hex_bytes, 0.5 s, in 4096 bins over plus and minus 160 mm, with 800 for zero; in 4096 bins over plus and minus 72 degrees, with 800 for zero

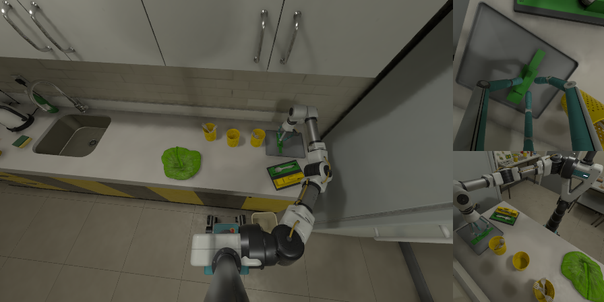R 400 938 613, 0 100 0, -99 0 11, 30, tips 0 -22 200, 18 11 200, -19 11 199. Base. Camera 1004, 0 88 48, 100 1 0

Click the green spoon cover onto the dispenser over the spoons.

80F7F098A7FF8037F2D24800800800800800800800800800800800800
